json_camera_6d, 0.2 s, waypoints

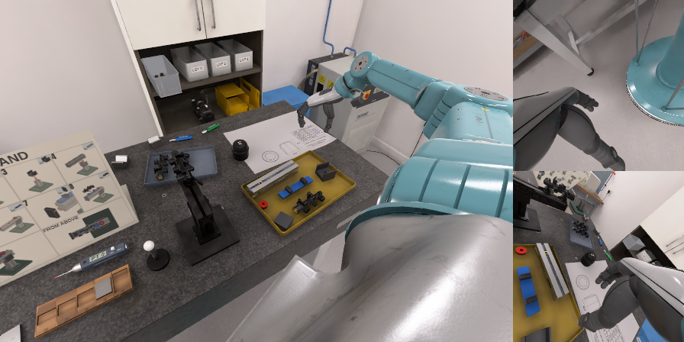R 190 -148 751, 1 71 71, -90 -31 32, 64, tips 15 7 125, 21 86 126, 4 87 126. L -197 872 389, 35 85 40, 66 8 -75, 96, tips 15 12 123, 21 -106 124, 4 -106 125. Base. Head -48 45. Camera 1474, 0 -71 -71
{"right": {"position": [0.190, -0.148, 0.751], "rotation": [-0.444, 0.637, -0.630, -0.896, -0.310, 0.319], "gripper": 0.064, "thumb": [0.015, 0.007, 0.125], "index": [0.021, 0.086, 0.126], "middle": [0.004, 0.087, 0.126]}, "left": {"position": [-0.197, 0.872, 0.389], "rotation": [0.669, -0.524, 0.527, 0.656, 0.084, -0.750], "gripper": 0.096, "thumb": [0.015, 0.012, 0.123], "index": [0.021, -0.106, 0.124], "middle": [0.004, -0.106, 0.125]}, "base": [0.000, 0.000, 0.000], "head": [-0.839, 0.785]}

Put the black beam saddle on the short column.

{"right": {"position": [0.190, -0.148, 0.751], "rotation": [-0.444, 0.637, -0.630, -0.896, -0.307, 0.321], "gripper": 0.065, "thumb": [0.015, 0.007, 0.125], "index": [0.021, 0.087, 0.126], "middle": [0.005, 0.087, 0.126]}, "left": {"position": [-0.197, 0.872, 0.389], "rotation": [0.669, -0.524, 0.527, 0.656, 0.084, -0.750], "gripper": 0.096, "thumb": [0.015, 0.012, 0.123], "index": [0.021, -0.106, 0.124], "middle": [0.004, -0.106, 0.125]}, "base": [-0.018, 0.004, -0.071], "head": [-0.841, 0.787]}
